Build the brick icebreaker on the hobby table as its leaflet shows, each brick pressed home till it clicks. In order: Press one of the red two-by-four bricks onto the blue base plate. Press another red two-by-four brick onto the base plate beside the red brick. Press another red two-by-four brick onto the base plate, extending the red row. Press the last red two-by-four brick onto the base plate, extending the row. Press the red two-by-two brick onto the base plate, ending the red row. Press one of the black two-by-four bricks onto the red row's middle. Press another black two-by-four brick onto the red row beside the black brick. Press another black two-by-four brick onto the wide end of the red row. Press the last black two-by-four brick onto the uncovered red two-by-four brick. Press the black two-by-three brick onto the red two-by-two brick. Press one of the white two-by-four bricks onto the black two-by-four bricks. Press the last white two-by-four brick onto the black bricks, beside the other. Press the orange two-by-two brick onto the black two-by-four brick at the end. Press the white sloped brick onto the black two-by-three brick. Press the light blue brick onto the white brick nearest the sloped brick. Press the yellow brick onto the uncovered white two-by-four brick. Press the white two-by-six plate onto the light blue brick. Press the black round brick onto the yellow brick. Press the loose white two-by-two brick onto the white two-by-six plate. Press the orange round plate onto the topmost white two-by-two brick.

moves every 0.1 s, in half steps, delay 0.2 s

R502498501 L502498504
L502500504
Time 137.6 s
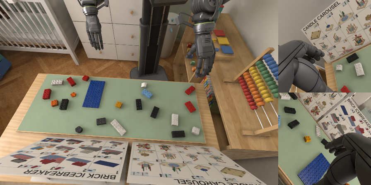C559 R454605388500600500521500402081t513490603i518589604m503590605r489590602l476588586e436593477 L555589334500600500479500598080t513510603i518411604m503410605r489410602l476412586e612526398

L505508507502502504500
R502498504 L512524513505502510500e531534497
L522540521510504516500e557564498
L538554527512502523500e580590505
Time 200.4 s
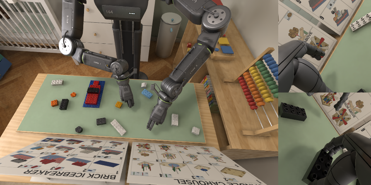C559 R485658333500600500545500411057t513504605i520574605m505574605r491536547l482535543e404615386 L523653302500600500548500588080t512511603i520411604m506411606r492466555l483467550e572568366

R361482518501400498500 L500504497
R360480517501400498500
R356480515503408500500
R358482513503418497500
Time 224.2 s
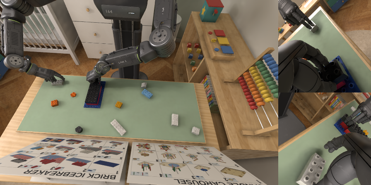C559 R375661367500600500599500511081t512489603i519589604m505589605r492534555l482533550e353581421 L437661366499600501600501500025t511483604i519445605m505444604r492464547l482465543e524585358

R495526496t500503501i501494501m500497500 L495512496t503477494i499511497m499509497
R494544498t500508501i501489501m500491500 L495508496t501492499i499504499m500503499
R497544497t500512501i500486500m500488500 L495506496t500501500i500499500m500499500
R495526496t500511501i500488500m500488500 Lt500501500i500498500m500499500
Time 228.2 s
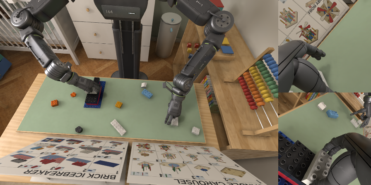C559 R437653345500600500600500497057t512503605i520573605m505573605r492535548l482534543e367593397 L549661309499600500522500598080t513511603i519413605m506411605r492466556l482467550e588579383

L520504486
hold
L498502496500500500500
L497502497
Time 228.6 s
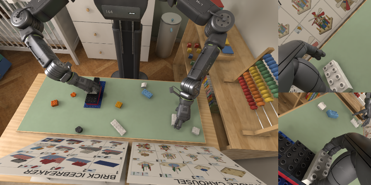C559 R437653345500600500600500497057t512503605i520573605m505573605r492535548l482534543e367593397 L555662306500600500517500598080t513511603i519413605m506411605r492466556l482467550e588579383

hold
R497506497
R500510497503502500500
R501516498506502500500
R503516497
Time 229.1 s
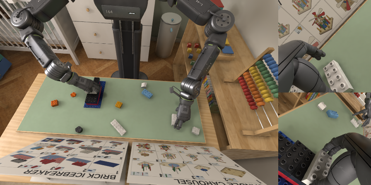C559 R437653345500600500600500497057t512503605i520573605m505573605r492535548l482534543e367593397 L555662306500600500517500598080t513511603i519413605m506411605r492466556l482467550e588579383

R498514496503502500500t505545488m500478495r500501499l500501499
hold
R494506495
R495506493
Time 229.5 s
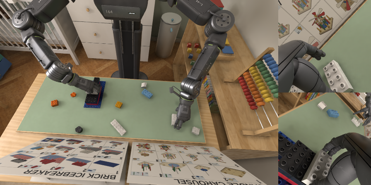C559 R438655345501600502600500495057t512503605i520573605m505573605r492535547l482535543e368594396 L555662306500600500517500598080t513511603i519413605m506411605r492466556l482467550e588579383

R496506492
R501506493
R503506497
R500506500
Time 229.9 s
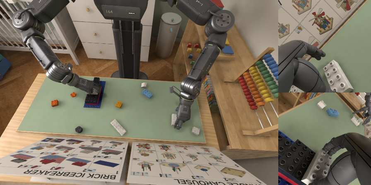C559 R438655344501600502600500495057t513503605i521573605m506573605r492536547l482535543e368594396 L555662306500600500517500598080t513511603i519413605m506411605r492466556l482467550e588579383

R497506503
R494506500
R495508496
R495514496
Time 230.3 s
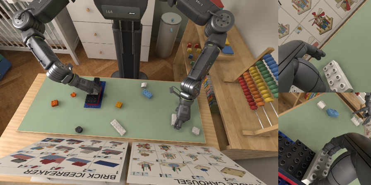C559 R438655344501600502600500495057t513503605i520573605m506573605r492536547l482535543e368594396 L555662306500600500517500598080t513511603i519413605m506411605r492466556l482467550e588579383

R495522496
R495528496
R495534496502500501500
hold
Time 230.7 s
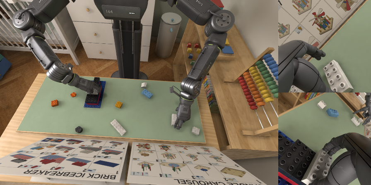C559 R438655345501600502600499495057t513503605i521572605m506573605r492536547l482535543e369594396 L555662306500600500517500598080t513511603i519413605m506411605r492466556l482467550e588579383

hold
hold
R494516498t501527497i499487499m499488498 L495524496t500495501i500505500m500505500
R496508499500500500500t500503500i500499500m500499500 L494540495t500490501i500510500m500510500
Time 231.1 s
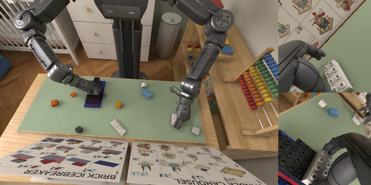C559 R438656345500600502600500495057t513502604i521572605m506572604r492536547l482535543e369595396 L555662306500600500517500598080t513511603i519413605m506411605r492466556l482467550e587579382

R496506499t500499500i500501500m500501500 L495540496t500488501i501510500m500512500
Rt500498500i500501500m500501500 Lt500487500i501506499m500512500
Rt500498500i500501500m500501500 Lt500490500i500507499m500510500
Rt500498500i500502500m500502500 Lt500489500i499504500m500505499r500500499l500500499
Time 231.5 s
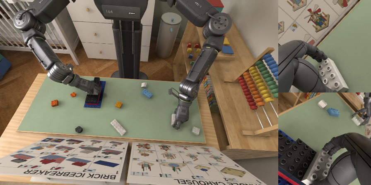C559 R438656345500600502600500495061t513500604i521574605m506574604r492536547l482535543e369595396 L555667306500600500517500598065t513500605i520424606m506421605r492466556l482467550e586582382

Rt500495499i500508500m500508500r500499502l500499501 Lt501472497i499512500m499511498r500500497l500500498
Rt500495500i499510500m500510501r500498505l500498505 L497504497t503456490i499519499m499518496
Ri499507500m500507500r500499504l500499503 Li499521499m499520496l501500498
Rm499502500l501498503 Lt504456488i499525497m500524495r500500498l501500498
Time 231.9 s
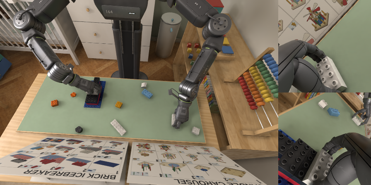C559 R438657345500600502600500495070t512497604i521579605m506579605r492535548l482535543e368595397 L555667306500600500517500598058t512496604i520425605m505425605r492466554l482467549e586582382

R498502496t500501500r500500502l501499503 L496500499r500500498
R497496497i500499500 L483482504t504456487i498525497r500500498l500500498
R497488497t500501500 L464464511500504500500m499523495r500500498l500500498
R493468496r500500502l500500501e490476497 L430458524501514498500
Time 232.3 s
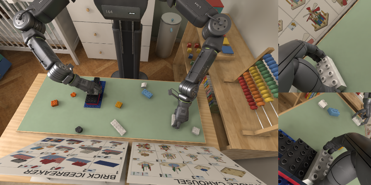C559 R438656345500600502600500495077t512494604i520584605m505584605r492534552l482532548e368594397 L555667306500600500517500598057t513495605i521425605m506425605r492466551l483467547e586582382

R485450493500502500500l500500501e483466499 L395464540501526498500r500500498l500500498
R453446484500512500500r500500502l500500501 L371474547500536500500
R419456475500526500500 L359480551502544501500
R390488469500550500500r500500501 L355484553502550501500r499499499l500499499e487494484
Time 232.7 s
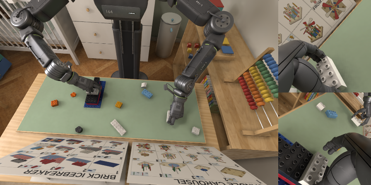C559 R437650344500600502600500494076t512495604i520583605m505584605r492534554l482532549e365590397 L542660311500600500527500596057t513495605i520425605m505425605r492466549l482467545e587580382

R377518466500568500500 L356484556502554501500e481488476
R375540465500582500500 L356486556502556501500e473488470
R377548466499586502500 L357486554502560501500e464490465
R378552465499588502500 L357486554500562500500r500499499l500499499e454488458
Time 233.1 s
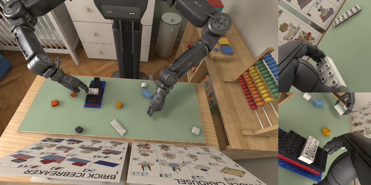C559 R421646341501600501595500470076t512495604i520583605m505584605r492534555l482532550e360586404 L520656320500600500551500586057t513495605i520425605m505425605r492465548l482466544e583580378

R378552465497588503500 L357484554500564500500
R381552467499580502500 L357486554500562500500
R388550468499570502500 L357484551502562501500
R407542474499550502500 L357486551503560500500
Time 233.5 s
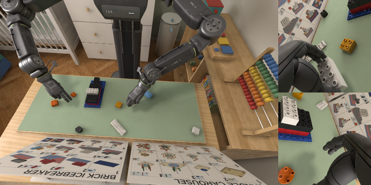C559 R400654335500600501567500426076t512495604i520583605m505584605r492534555l482533550e356584412 L495653330500600500578500562057t513495605i520425605m505425605r491465547l482465543e573578369

R430532477500532503500 L357484551503558500500e404472455
R458522485500516503500 L357484551502552501500e396476462
R477512491 L359486551500548500500
L364488549500542500500
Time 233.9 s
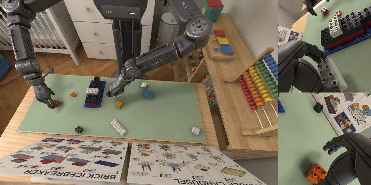C559 R384661331500600500538500408076t512495604i520583605m505584605r492534555l482532550e356585414 L470650340501600500596499530057t513495605i520425605m505425605r491464547l482465543e555574359

L375492546500536500500
L401504534502524501500
L432514521502514501500
L462514507499506502500
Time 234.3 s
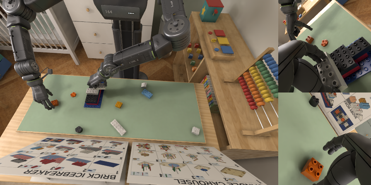C559 R382662330499600500535500406076t512495604i520583605m505584605r492534555l482532550e356586413 L444647351501600500600499501057t513495605i520425605m505425605r491464547l482465543e530575355

hold
hold
L498506496500500500500
hold
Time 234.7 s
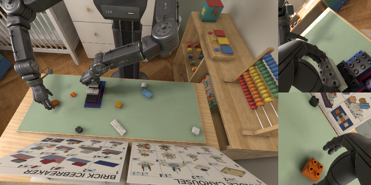C559 R382662330499600500535500406076t512495604i520583605m505584605r492534555l482533550e356586413 L438649353500600500600500497057t513495605i520425605m505425605r491464547l482465543e526577356

L497508495
L497522495496502502500
L495538496490502502500e510504501
L495538493e510502501
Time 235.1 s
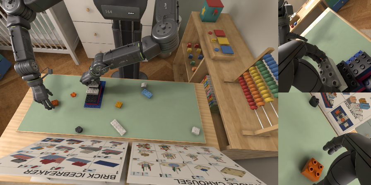C559 R382662330499600500535500406076t512495604i520583605m505584605r492534555l482532550e356586413 L438649353500600500600500496057t513495605i520425605m505425605r491464547l482465543e526577356

L493526489
L493514489
L495510490
L501508493
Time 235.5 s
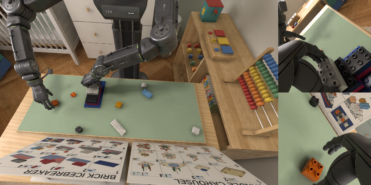C559 R382662330499600500535500406076t512495604i520583605m505584605r492534555l482533550e356586413 L437654353499600496600501496057t513495605i520425605m505425605r491464547l482465543e524579356

L504508493
L504508493
L504508493t502456487
L500510494
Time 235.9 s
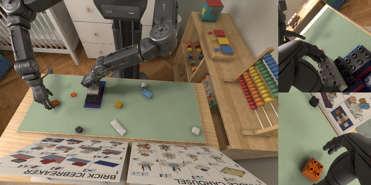C559 R382662330499600500535500406076t512495604i520583605m505584605r492534555l482533550e356586413 L438654353499600496600501496057t513495605i520425605m505425605r491464547l482465543e525579356

L497512495
L495518496
L497524495
L497530495
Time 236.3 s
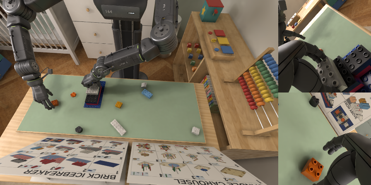C559 R382662330499600500535500406076t512495604i520583605m505584605r492534555l482532550e356586413 L438654353499600496600501496057t512495605i519425605m505425605r491464547l482465543e525579356

L497534495
Lt504455487i499523497
L498528493
hold
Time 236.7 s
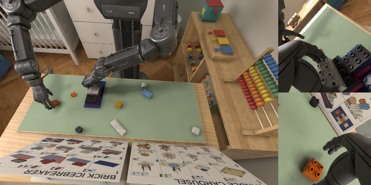C559 R382661331499600500535500406076t512495604i520583605m505584605r492534555l482532550e356586413 L438656353498600495600501496057t512496604i519426605m505426605r491464547l482465543e524580357

hold
R494528492t500504500i500496500m500496500 L498518493t503464494i499517499m500516498
R494544492t500510500i500490500m500491500 L495510493500500500500t501487500i500506500m500506500
R494544492t500513500i500487500m500487500 L495508493t500501500i500499500m500499500
R492528494501500498500t500513500i500487500m500488500 Lt500501500
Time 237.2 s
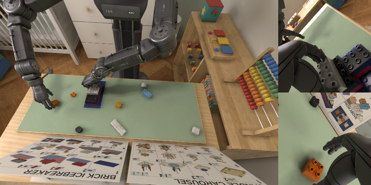C559 R382662330499600500535500406074t512496604i520582605m505583605r492534555l482532550e356586413 L438656353499600495600501496057t512496604i519427605m505426604r491464547l482465543e524580357

Rt500513500i500487500m500488500 L497508495t500501500i500498500m500498500
Rt500513500i500488500m500488500 Lt500501500i500497500m500497500
Rt500511500i500488500m500488500 L498502496t500504499i500494500m500494500r500500501l500500501
Rt500510500i500495500m500490500 Lt501509499i500490500m500489500r500502503
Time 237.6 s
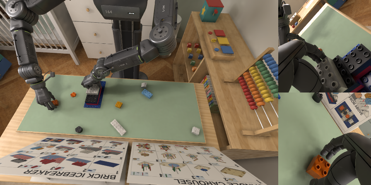C559 R382667330500600500535500406040t512513604i520564605m505566605r492534555l482533550e358589412 L437656353498600495600501496063t512501604i519425605m505425604r491464547l482465543e524580357

R493506496t500497500i500501500m500498500 Lt501506500i500493500m500491501r500501505l500501503
Rt501509498i499496499m500497499r500500499 Lt501502501m500496501r500501503l501502505
Rt502520494i499490497m500492496r500500498l500500498 Lt500498501i500501500m500501500r500500502
Rt503529490i498486496m500489495l501500498 Lr500500502l500500503
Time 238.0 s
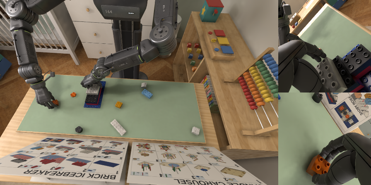C559 R382667330500600500535500406030t512517605i520559605m505559606r492534555l482532550e358588412 L437656353498600495600502496080t512508604i520415605m505414605r492466551l482466545e524580356

Rt503527491m500488495r500500498 Ll500500501
R503494497500498500500t503527491i498485496m499487496r500500498l501501498 L497502495t500499500r500500502l500500502
R517472499500494500500r500500498 L497496495r500500502
R548456499500478500500r500500498l500500498 L501480496
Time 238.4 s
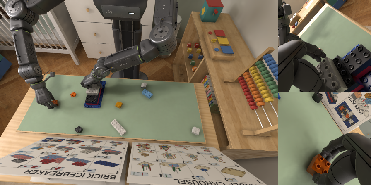C559 R382667330500600500535500406026t513520604i519558605m505558605r492534553l483533548e357588412 L437656353498600495600502496076t513506604i519417605m505416605r492466553l482467548e524580356

R585452502501454498500 L511460496
R614458502501430498500t502528490r500500498l500500498 L538456501501492498500r500500501e566456490
R626466502501414498500 L580470508503474500500
R628470504501406498500e526506448 L613494515504454498500
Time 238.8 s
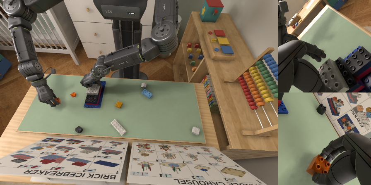C559 R393659331499600500551500414026t513519604i519558605m504558605r492534551l482533546e357586411 L439651353498600495600502496076t513505604i519417605m505416605r492466555l482467550e528576355

R625472504501402498500m500487495r500501498l500501499 L630512516503436500500
R625472504500406497500 L635524517503422500500
R624474503501412496500 L633532516503412500500
R611478502503428497500 L630534516503408500500
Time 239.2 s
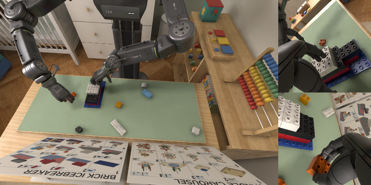C559 R413654332499600500585501447026t512519604i519558605m504558605r492534549l482533544e361588403 L455649356500600496598501519076t513505604i520417605m505416605r492466555l482467550e545578357

R588484501501450498500r499501499l500501499 L630534516503408500500
R555490500500470500500 L632534518503408500500e612544597
R527498499 L636536519503410500500e603528598
L634536519503416500500e594514596
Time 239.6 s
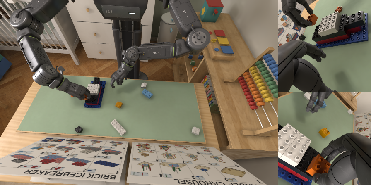C559 R434649332500600500600500492026t512519604i519558605m504558605r492535548l482535543e372592391 L482654359500600499570501571076t513505604i520417605m505416605r492466555l482467550e571594374

L626536518503428500500e587500592
L609530517501444498500e575490582
L585526512501462498500e561482567
L554518507501476498500
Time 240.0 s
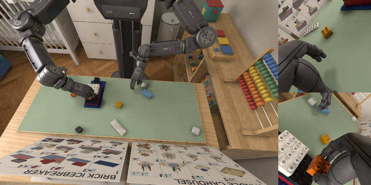C559 R437648333500600500600500496026t512519604i519558605m504558605r491536547l482535543e372592390 L505659362499600500529500596076t513505604i520417605m505416605r492466555l482467550e584596388

L527512502
hold
hold
hold
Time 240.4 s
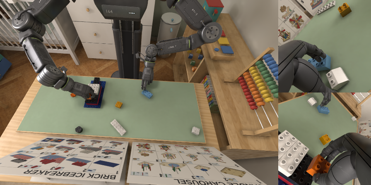C559 R437648333500600500600500496026t512519604i519558605m504558605r491536547l482535543e372592390 L514662364499600500516500599076t513505604i520417605m505416605r492466555l482467550e588595392

R500526494501500498500
R501544493
R501546496t501527491
R500530497
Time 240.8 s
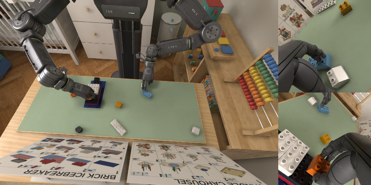C559 R437650333501600501600499496026t512519604i519558605m504558605r491536547l482535543e373592390 L514662364499600500515500599076t513505604i520417605m505416605r492466555l482467550e588595392

R497516497
R497510497
R495508496
R494506495
